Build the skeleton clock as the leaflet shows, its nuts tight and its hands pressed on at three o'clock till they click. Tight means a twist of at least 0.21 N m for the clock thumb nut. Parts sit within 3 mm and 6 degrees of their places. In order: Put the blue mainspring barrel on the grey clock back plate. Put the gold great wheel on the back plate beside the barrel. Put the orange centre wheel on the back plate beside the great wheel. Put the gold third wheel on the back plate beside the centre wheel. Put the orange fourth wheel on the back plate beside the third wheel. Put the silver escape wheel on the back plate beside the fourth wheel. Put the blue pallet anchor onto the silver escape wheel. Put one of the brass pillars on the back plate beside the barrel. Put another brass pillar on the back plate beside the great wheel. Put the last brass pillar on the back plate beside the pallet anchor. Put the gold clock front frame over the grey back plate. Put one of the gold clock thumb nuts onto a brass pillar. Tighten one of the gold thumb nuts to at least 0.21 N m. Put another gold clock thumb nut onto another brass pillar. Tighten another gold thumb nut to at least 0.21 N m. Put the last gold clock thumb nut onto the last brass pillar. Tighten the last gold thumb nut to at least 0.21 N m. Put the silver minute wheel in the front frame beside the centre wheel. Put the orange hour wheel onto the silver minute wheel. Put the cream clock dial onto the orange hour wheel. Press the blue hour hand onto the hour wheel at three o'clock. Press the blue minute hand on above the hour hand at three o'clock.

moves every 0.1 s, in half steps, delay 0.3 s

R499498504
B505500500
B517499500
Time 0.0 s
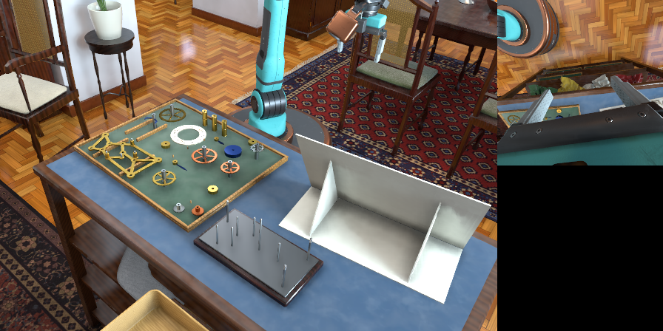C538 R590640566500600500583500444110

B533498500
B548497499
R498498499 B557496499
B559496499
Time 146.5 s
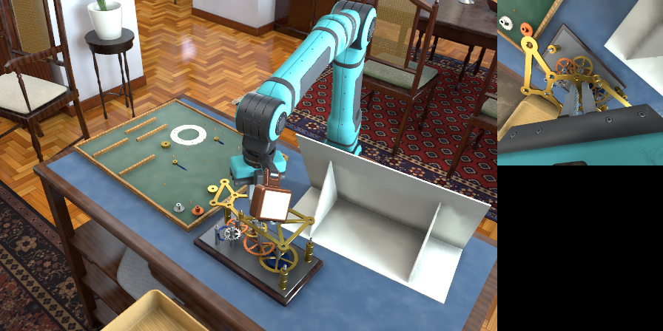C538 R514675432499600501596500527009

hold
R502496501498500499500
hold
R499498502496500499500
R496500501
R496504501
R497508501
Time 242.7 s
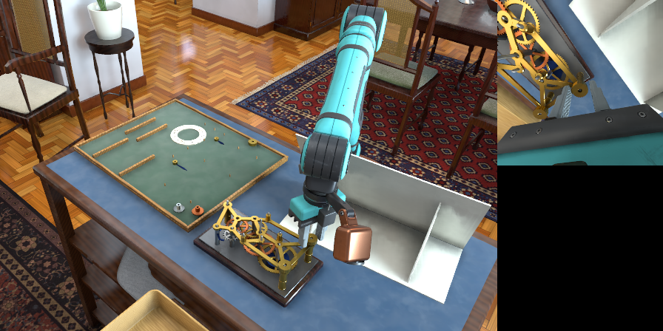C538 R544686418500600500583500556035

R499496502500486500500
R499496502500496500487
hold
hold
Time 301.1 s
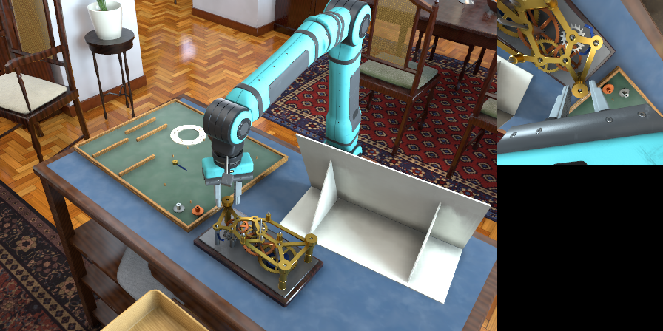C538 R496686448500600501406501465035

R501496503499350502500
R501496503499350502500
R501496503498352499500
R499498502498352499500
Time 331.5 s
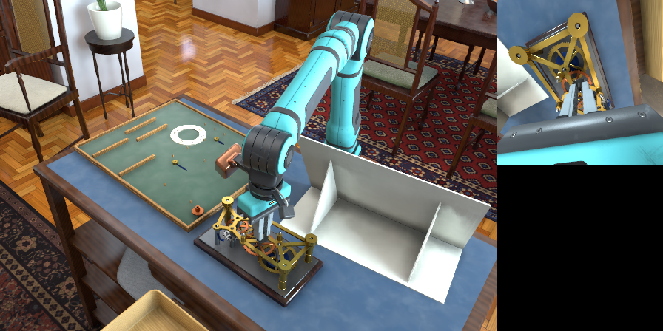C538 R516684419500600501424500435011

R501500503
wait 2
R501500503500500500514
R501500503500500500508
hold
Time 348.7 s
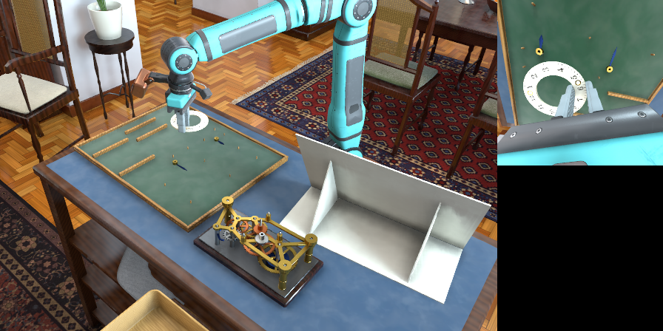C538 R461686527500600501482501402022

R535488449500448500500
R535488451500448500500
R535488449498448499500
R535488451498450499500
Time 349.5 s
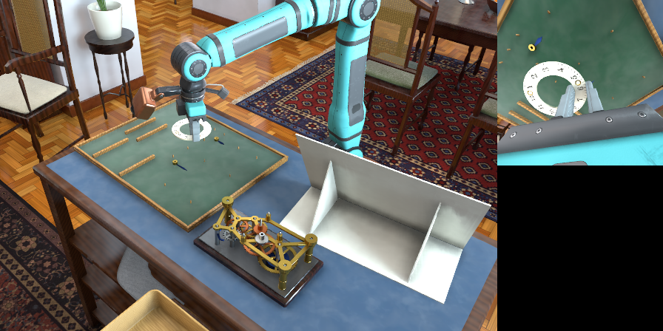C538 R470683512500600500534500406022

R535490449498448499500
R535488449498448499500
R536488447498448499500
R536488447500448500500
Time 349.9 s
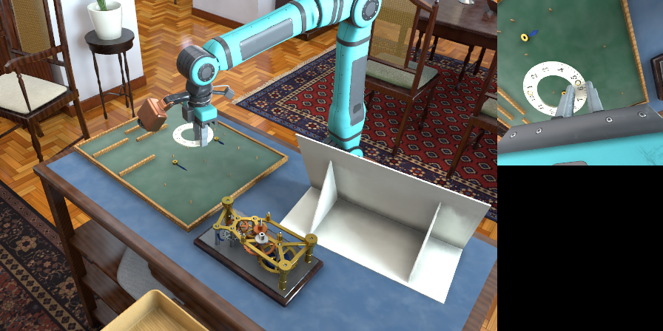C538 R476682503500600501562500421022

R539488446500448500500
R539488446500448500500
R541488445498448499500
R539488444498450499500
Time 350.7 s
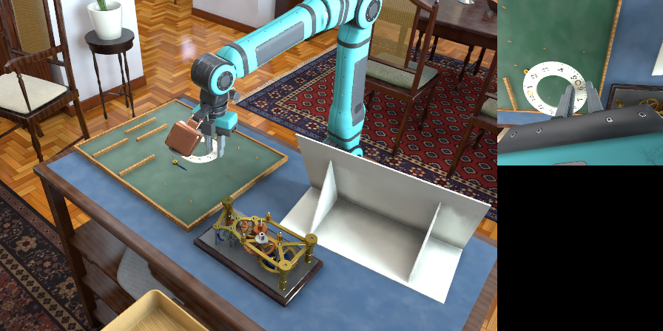C538 R486679487500600500593500464022

R546488438498448499500
R546486436498448499500
R550484433498448499500
R550484431500448500500
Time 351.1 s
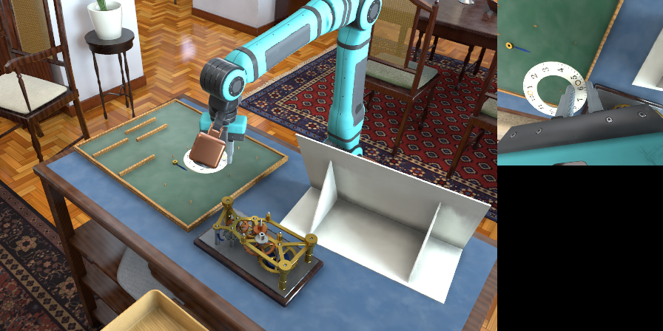C538 R493677477500600501600500491022

R554484428500448500500
R555484424500448500500
R559484419498448499500
R562484416498448499500
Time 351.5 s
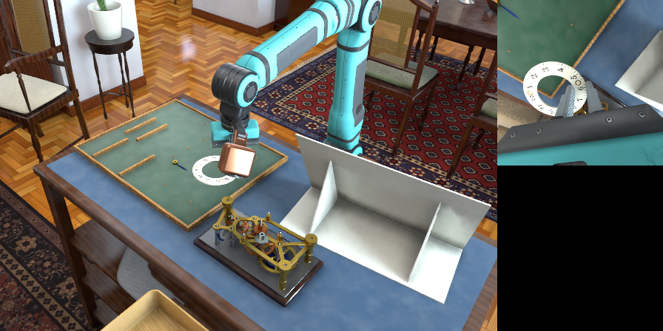C538 R500675467500600500598500520022

R563484412498450499500
R566488411500450500500
R566492411500450500500
R565498415500450500500
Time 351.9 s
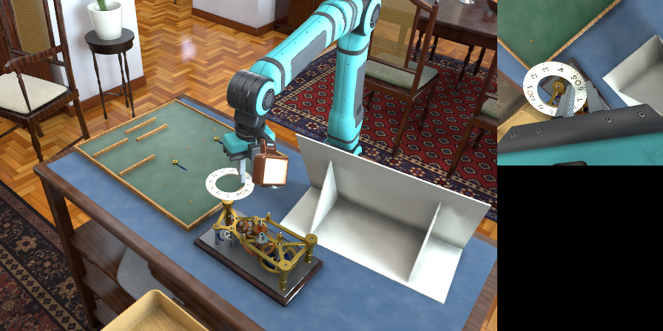C538 R509673454500600500589500547022

R554508426498456499500
R543520441499466497500
R527518465499478497500
R514512484
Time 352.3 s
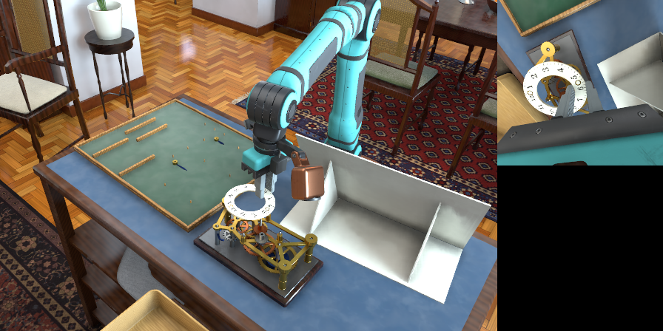C538 R519672440500600501573500569022

hold
hold
hold
hold
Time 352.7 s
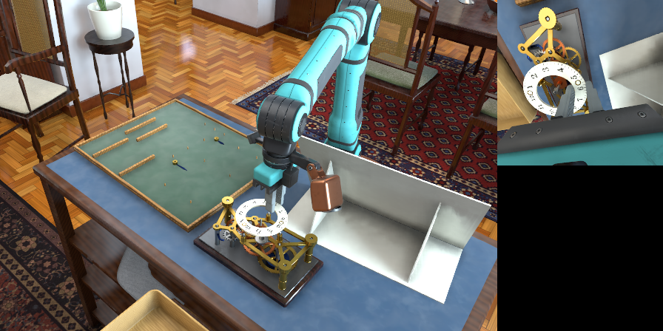C538 R523675434501600500564499577022

R497500501499500502500
R497502501
R497508501
R499510502
R499512502
R499512502
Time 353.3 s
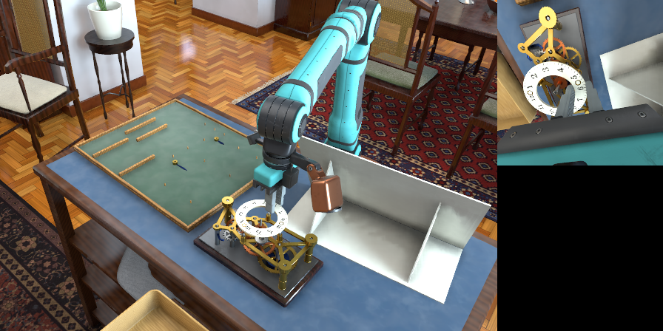C538 R523676434500600500563500577022

R499512502
R499514502
R501514503
R501514503
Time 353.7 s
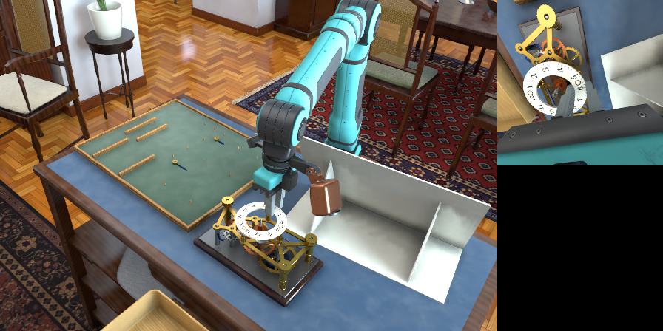C538 R523678434500600500563500577022

R501512503
R499512502
R500510500
R500508500
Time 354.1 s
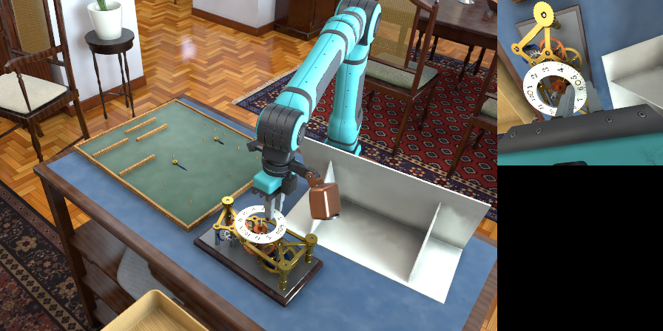C538 R523681434500600500563500577022

hold
R501502503
hold
hold
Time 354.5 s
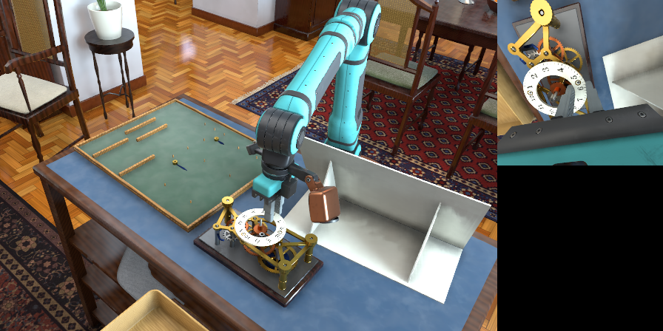C538 R523683434500600500563500577022

hold
R499498502500502500515
R499498502500502500507
hold
R501498503
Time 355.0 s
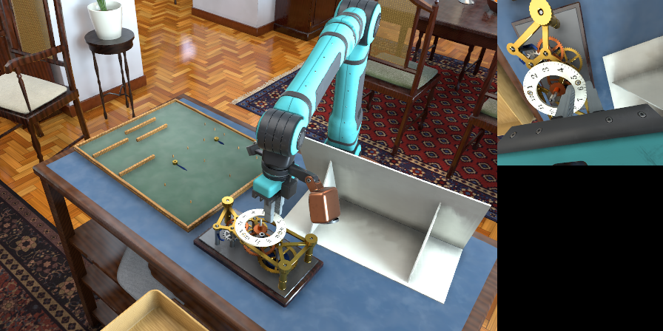C538 R523683434500600500563500577022

R501490503
R499474502498500499500
R488456504
R464446511
R434448519500500500504
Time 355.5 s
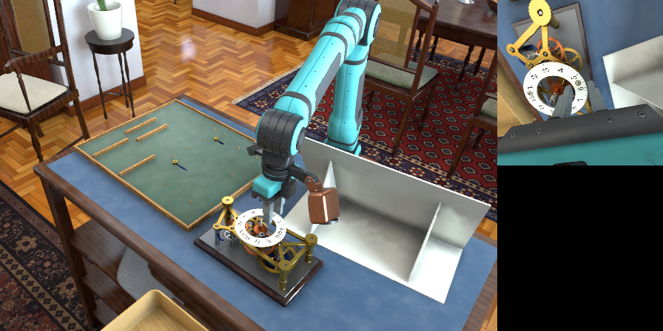C538 R523683434500600500564500577029

R403466529500502500500
R381484536
R369502546500504500497
R372514560
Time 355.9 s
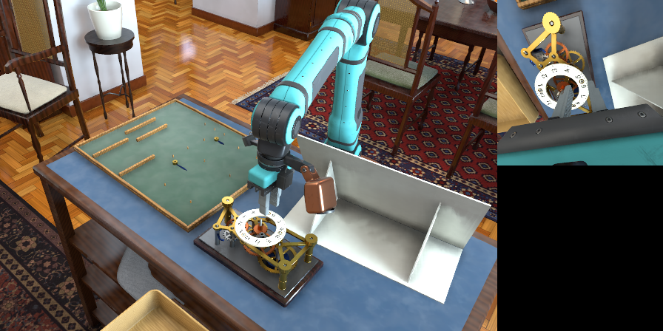C538 R519676435500600499564500577032

R384520580
R403522599499502502500
R423520619
R444520631499502502500
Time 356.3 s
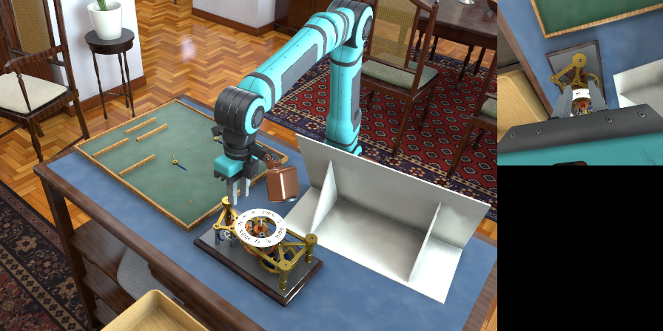C538 R497676442501600499565500576030

R463520640
R476520642502504501500
R488520645
R496520647
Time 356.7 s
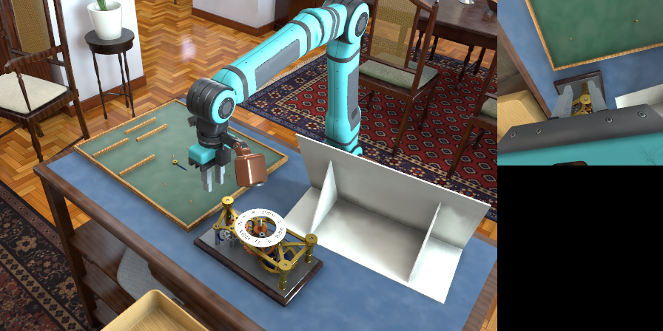C538 R486679457501600499566501575030

R502518647
R504518648502502501500
R505518646
R505518646
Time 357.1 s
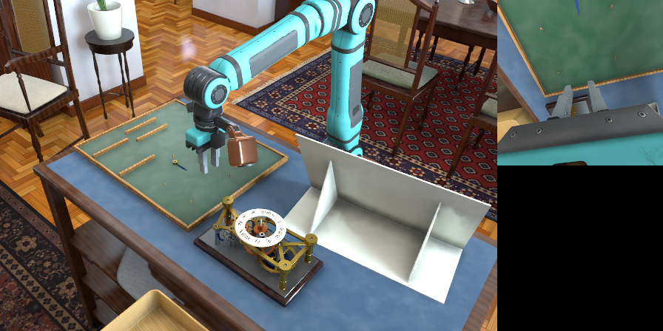C538 R483683479501600499567500574030

R505518646500502500500
R505520646
R505520644500504500500
R505524640
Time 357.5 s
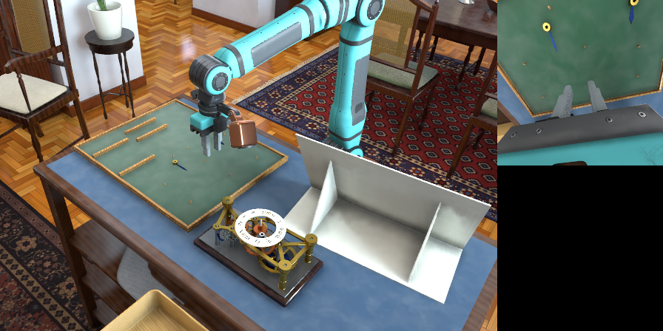C538 R483686502500600499567500574030

R506528636
R505534621502502501500
R506538596
R502538565
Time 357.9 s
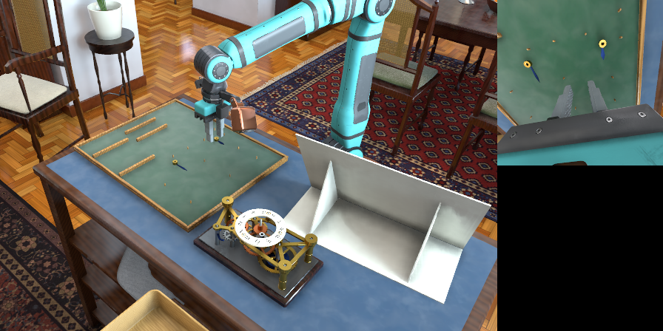C538 R483689524501600498568501573030

R502526537
hold
hold
hold
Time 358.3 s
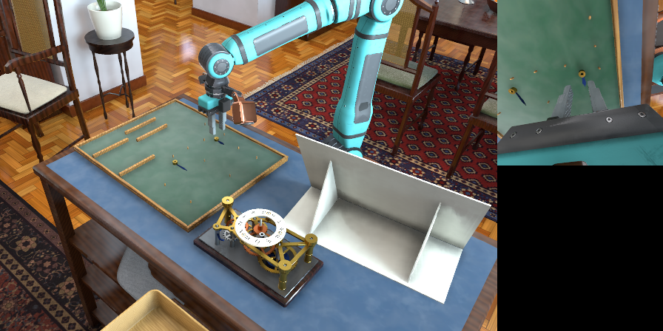C538 R484695541501600498569501572030

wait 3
R503498499
hold
hold
R504498499
hold
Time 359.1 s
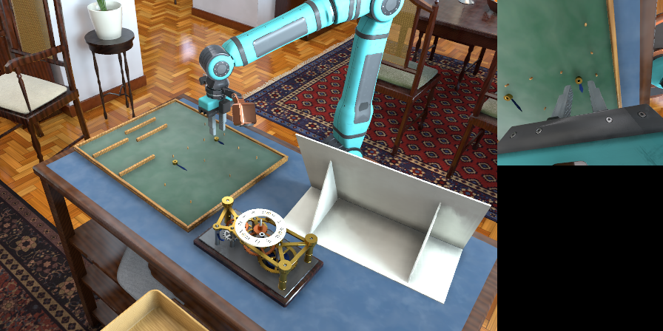C538 R484697543500600499569500572030

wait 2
R497514501
R495530502501500503500
R493542502
R497542501
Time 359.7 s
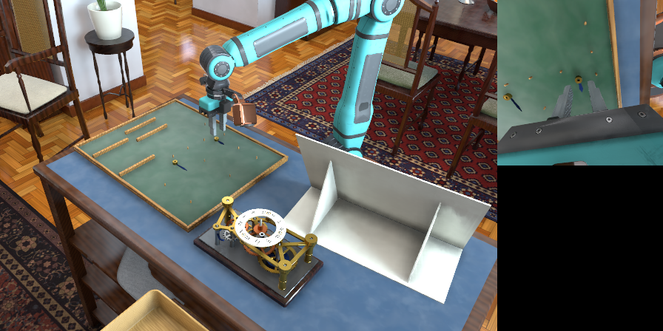C538 R484697543500600499569500572030

R500528500
R502514501
hold
R502500501500500500470
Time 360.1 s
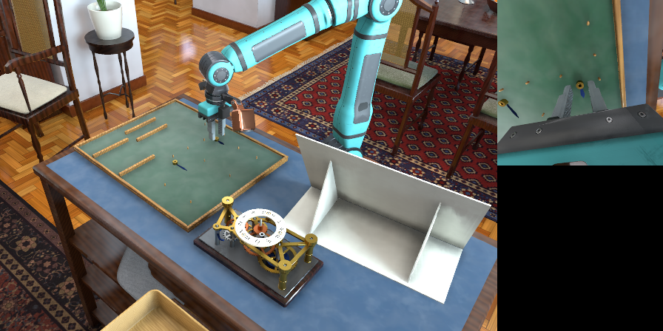C538 R483703543500600500569500572030

hold
hold
hold
R502494501
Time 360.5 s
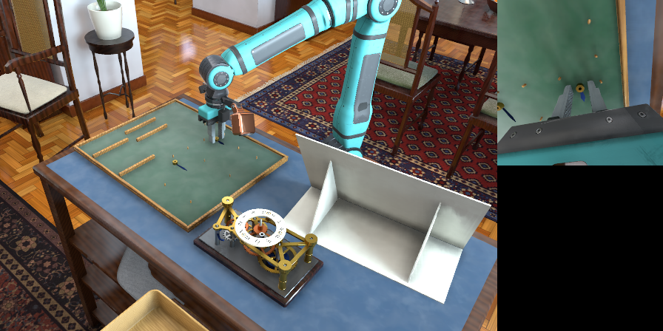C538 R483705543499600500569501572020

R502478501
R503456499
R505428491500508500500
R507410481500518500500
R510414467500532500500
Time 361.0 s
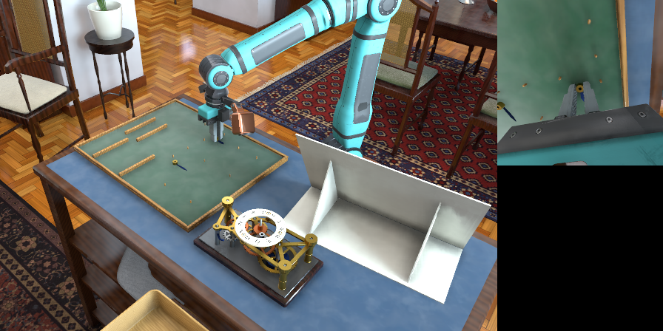C538 R483703543500600500569500572014

R512428455500542500500
R514450450500548500500
R515464446500550500500
R516474444498550499500
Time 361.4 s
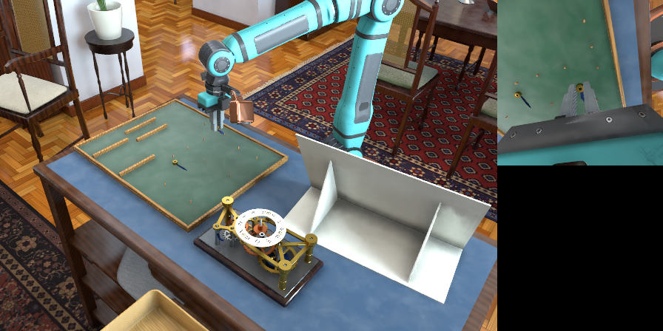C538 R484691540500600500576500565014

R516480444498552499500
R516484444498552499500
R516484444500552500500
R516486444499552502500
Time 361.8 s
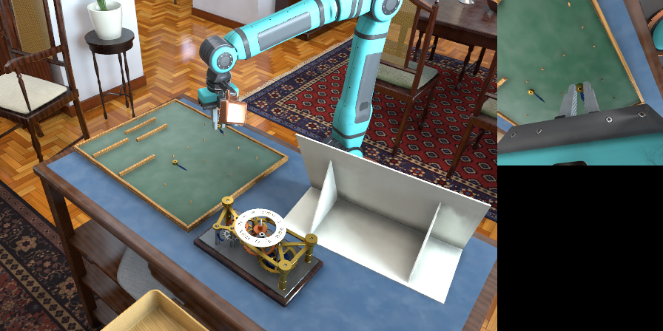C538 R486686531500600500591500542014

R516488444499550502500
R516490444497552501500
R516490444498550499500
R516490444498552499500
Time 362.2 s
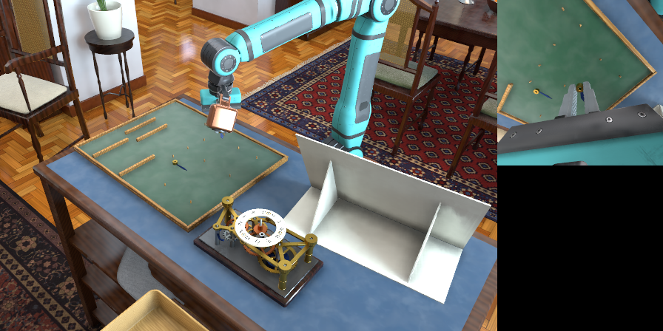C538 R488684522500600501599500515014

R516488444500552500500
R515488446500552500500
R515488446500552500500
R513490445500550500500
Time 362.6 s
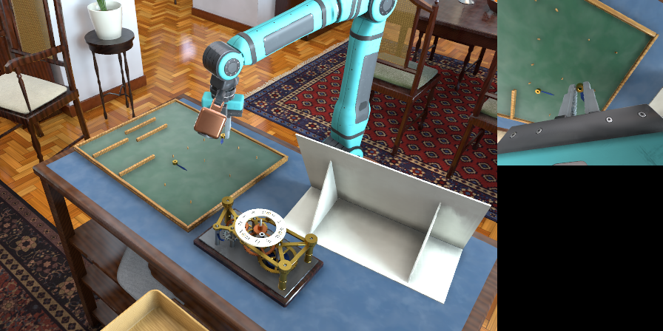C538 R490683514500600500599500487014

R514490443498552499500
R514490443497552501500
R516488444497552501500
R516488444500550500500
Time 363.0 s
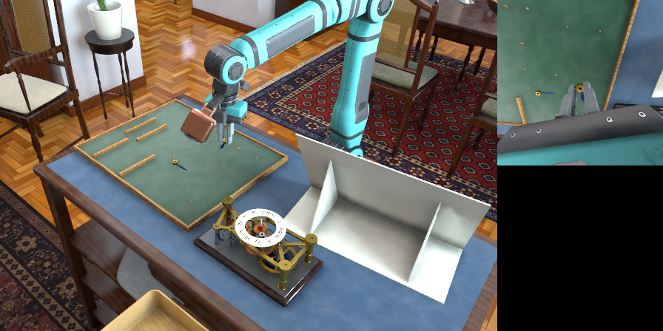C538 R492681505500600501591500459014

R516490444500550500500
R516490444500550500500
R516488444500552500500
R517488442500552500500
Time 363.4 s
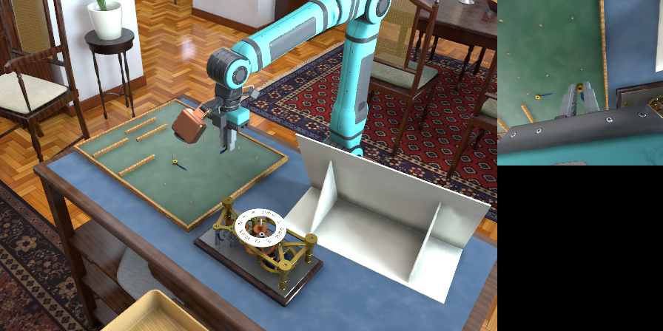C538 R494680495500600500574500433014

R517488442498552499500
R517490440498552499500
R517488440498552499500
R518488438500552500500
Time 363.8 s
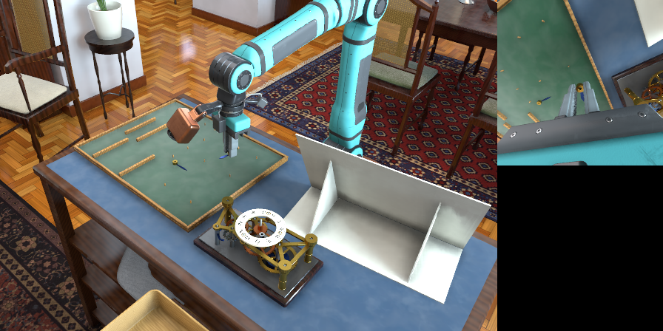C538 R496678487500600500555500417014

R518488438500550500500
R519490437500550500500
R519486437500550500500
R519488435500552500500
